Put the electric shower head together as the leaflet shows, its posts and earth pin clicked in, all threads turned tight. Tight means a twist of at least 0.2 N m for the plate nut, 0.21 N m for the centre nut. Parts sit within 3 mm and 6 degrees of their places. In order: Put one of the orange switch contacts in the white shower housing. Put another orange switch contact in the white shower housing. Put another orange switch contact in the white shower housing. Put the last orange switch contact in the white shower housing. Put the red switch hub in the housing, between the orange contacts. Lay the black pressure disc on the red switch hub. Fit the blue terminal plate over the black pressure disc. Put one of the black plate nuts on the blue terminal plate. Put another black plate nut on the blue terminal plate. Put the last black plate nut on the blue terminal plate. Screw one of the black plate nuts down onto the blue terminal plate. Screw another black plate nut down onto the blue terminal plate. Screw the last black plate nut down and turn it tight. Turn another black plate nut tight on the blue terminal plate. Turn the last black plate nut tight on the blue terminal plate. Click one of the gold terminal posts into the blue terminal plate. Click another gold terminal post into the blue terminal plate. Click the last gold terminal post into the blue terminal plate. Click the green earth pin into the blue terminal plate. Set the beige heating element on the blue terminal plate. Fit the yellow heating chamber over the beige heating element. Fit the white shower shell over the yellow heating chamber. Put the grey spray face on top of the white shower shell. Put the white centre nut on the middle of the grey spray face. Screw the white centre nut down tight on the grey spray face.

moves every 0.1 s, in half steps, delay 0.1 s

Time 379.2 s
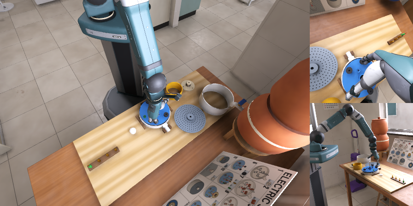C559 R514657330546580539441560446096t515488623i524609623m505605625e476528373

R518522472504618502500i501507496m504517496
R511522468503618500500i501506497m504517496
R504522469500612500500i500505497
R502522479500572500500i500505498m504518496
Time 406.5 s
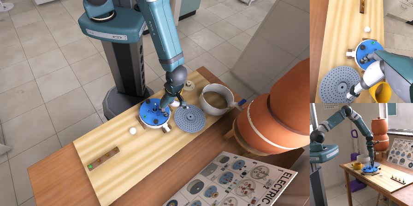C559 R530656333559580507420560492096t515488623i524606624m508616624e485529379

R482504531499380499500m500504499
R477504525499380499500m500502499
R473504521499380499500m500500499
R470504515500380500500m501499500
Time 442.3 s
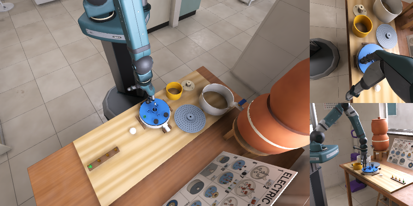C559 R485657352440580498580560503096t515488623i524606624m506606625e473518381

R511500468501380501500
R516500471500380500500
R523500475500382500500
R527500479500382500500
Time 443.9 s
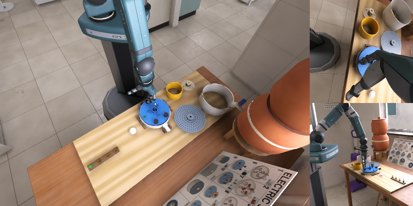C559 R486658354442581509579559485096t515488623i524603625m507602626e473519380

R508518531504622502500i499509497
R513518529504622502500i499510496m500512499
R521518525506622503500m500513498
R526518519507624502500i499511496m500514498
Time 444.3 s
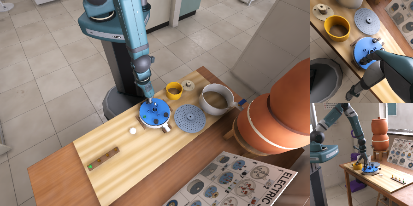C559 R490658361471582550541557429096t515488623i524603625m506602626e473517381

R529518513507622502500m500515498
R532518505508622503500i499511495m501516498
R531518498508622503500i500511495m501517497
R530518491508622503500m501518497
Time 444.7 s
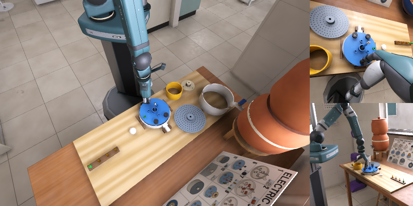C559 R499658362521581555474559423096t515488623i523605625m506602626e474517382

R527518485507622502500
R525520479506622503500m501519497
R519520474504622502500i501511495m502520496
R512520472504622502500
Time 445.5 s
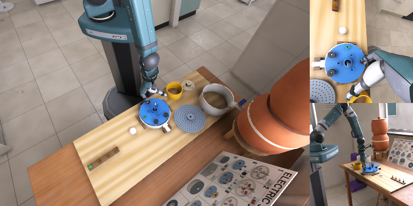C559 R506658350559580491421560514096t515488623i524606624m507604625e477518383

hold
Rm500521496
R497518503m500521495
R497508503i500507497m500522495
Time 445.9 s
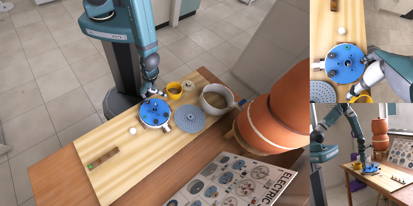C559 R506658350558581491421559514096t515488623i524608623m507605625e477518383

R498496504497494497500
R498494516497454497500i500502499
R497500528497410497500i500494503m499517495
R492504532499388499500i500493503m499511496
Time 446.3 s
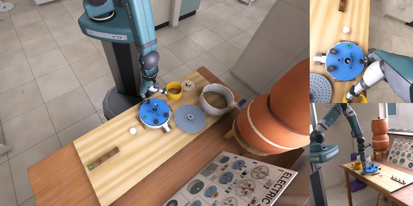C559 R506656354559580510421560488096t515488623i524612622m506616624e476516385

R485506531499382499500i500494502m500507497
R477506528499380499500i500497501m501505498
R473506523499380499500m501503498
R470506515500380500500m502502499
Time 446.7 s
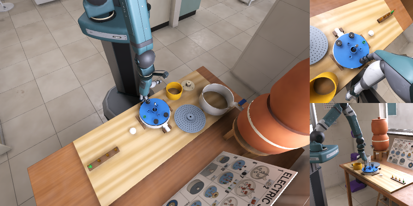C559 R501656361532580551458560432096t515488623i524606624m505615624e474516384

R469504508500382500500m502501499
R466504502500382500500m502500500
R465502495500380500500m501499501
R466502488500380500500m501498501
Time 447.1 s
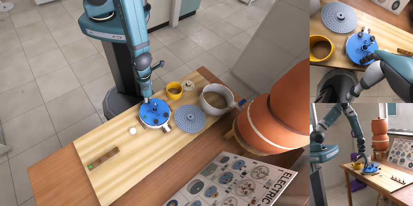C559 R492657362482580557524560424096t515488623i524606624m507613624e472516382

R471502481500380500500m501497501
R475502477500382500500m501497500
R482502473500382500500
R488500470501382501500m499497500
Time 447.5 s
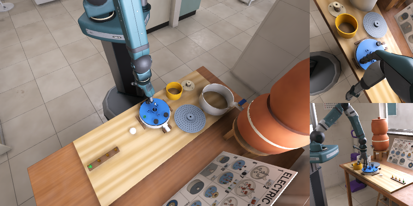C559 R485657356445580523574560469096t515488623i524606624m508609625e472517381

R495500466501380501500
R502500468500382500500
R511500468500382500500
R516500471500382500500
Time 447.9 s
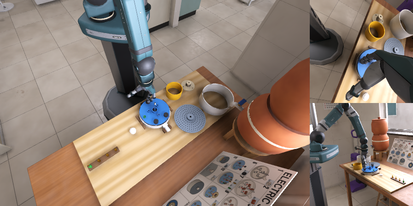C559 R486657347446580473571560536096t515488623i524606624m507607625e474519381

R522500474500380500500
R527500479500380500500
R529502487500390500500
R520514495500430500500
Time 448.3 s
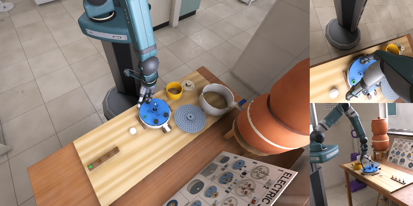C559 R493657342484580442520560577096t515488623i524606624m507607625e476519381

R506524500500480500500
R486522502499544499500
R474520505499592499500
R470518509497616500500i500504499m500505500
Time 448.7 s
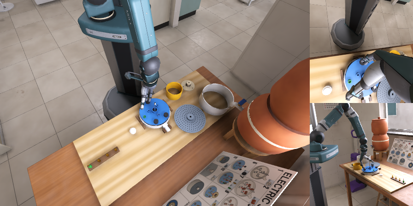C559 R491658343473580447535560572096t515488623i524602625m506602625e476520381

R471518516497620500500i500505498m501506500
R474520522496622498500i500506498m501507501
R480518528497622500500
R485518531500622500500i500508497m500509500
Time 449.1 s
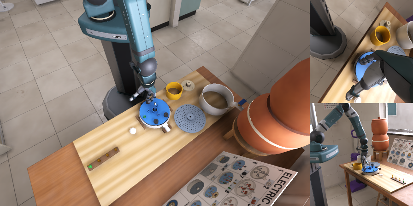C559 R486658350442580485577560520096t515488623i524602626m507602625e474520380

R492520532500622500500m500510500
R499518534501624501500i500509496m500511499
R506518533504624502500i500510496m499512499
R513518529504622502500i500511496m499513499
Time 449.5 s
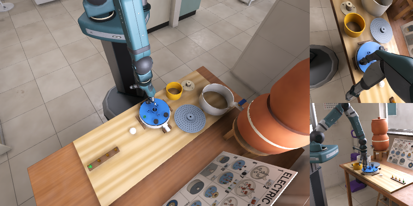C559 R487659358452581533566558453096t515488623i524602626m507602626e473518380

R521518525507622502500m499514499
R525518520507622502500i500512495m499515498
R529518513507622502500m499516498
R531518506508622503500i501512495m500517498
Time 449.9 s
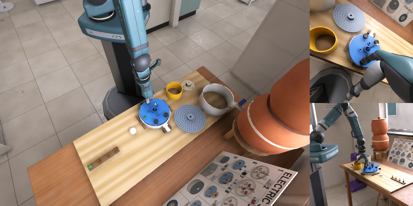C559 R495659362496582557509557418096t515488623i523605625m506602626e473517382

R533518499508624503500m500518497
R531520492508622503500m501518497
R527520485507622502500m501519497
R522520479507622502500i502509496
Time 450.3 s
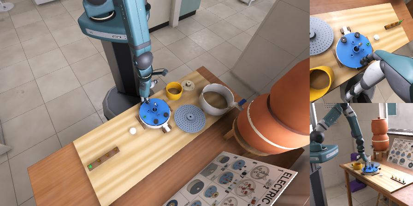C559 R503658359543580541445560442096t515488623i523607624m505603626e475517383

R518522475506622503500m502519496
R513522473504620502500i502508496m502519496
R506524472501612501500m501520496
R502522482500574500500i501507497
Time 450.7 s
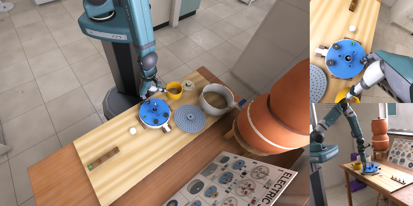C559 R506658351560580498420560504096t515488623i524607624m507604625e477518383

R500522494i501507497
Ri500506497m500520495
Rm500520495
R500520503i500505498m500521495
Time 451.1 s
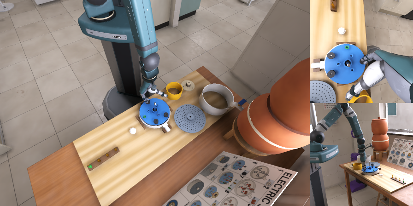C559 R506658350558581491421559514096t515488623i525609623m507605625e477518383

R500508503i500504499
R501498504497496497500i499503499
R500496514497458497500i499499500m499520495
R497500525497418497500i499495502
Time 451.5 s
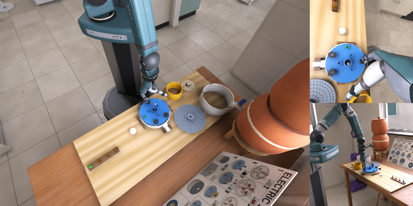C559 R506657352559580498420559504096t515488623i524611622m507614625e477517384

R491504531497396497500i500495502m499511496
R487506529499392499500m500508497
R481506526500390500500m500506497
R477506522500390500500m501505498
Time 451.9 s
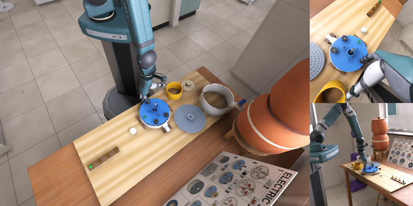C559 R503657359545580540440560447096t515488623i524606624m505615624e475516384

R473506518499390499500m501503498
R470504512499390499500m502502499
R469504505500390500500m502501500
R469502499500390500500m502500500
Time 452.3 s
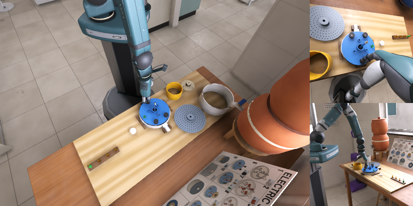C559 R496657363503580560497560420096t515488623i524606624m506613624e473516383

R468502495500390500500m501499501
R469502488500390500500m501498501
R473502484501392501500m500498501
R479504478501398501500m500498500
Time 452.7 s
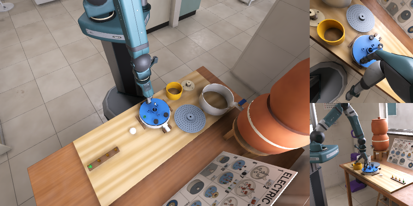C559 R488657360459580544555560442096t515488623i524606624m507610625e472517381

R488514484500434500500m500498500
R496526496500482500500
R505524511501540501500
R511520523504586502500m499504500
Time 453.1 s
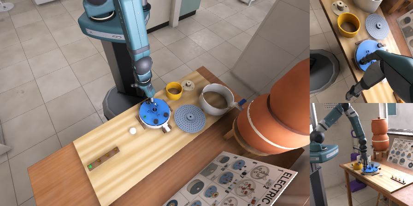C559 R488659358453581534565558451096t515488623i524602625m507603625e473518380

R516518526506608503500m499506500
R521518522507612502500i500506498m499507500
R525518518508612503500i500507498m500508500
R528518512508612503500i501508497m500510500
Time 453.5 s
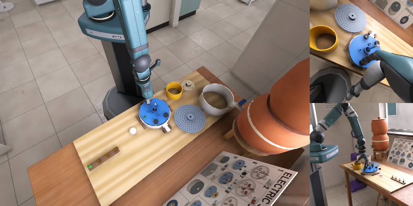C559 R494659361493582557514557419096t515488623i522601626m506601625e473517381

R528518506508614503500i502509497
R528518501508612503500i502509496m501512499
R528518495508612503500i503510496m501513499
R526520486507612502500m501513499
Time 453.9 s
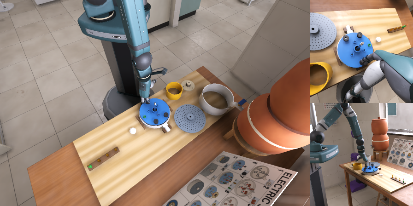C559 R501659360538580546452559435096t515488623i522604625m506602625e475517383

R523520481506612503500i503509496m501514499
R519520479504610502500i503510496m501515499
R515520475503610500500m500515499
R508522473501606501500i503510496m500516499
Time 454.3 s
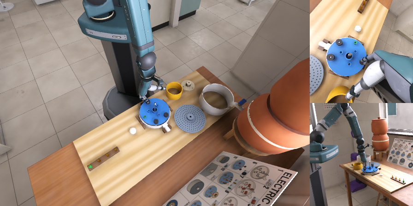C559 R505658353560580508421560490096t515488623i524605625m507603625e476518383

R505522482500570500500m500516498
Ri502509496
Ri501508496m499516498
Ri500508496
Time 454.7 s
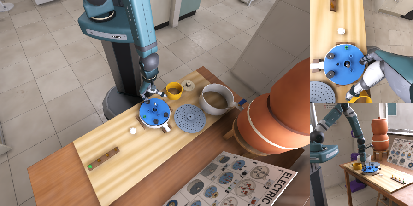C559 R505658350558581492420559515096t515488623i526608624m507605625e477519383

R504520502i500506497m499516498
R504508502i499506497m499517497
R506496503494494497500i499503499
R504496516496456496500i499499500m498517496
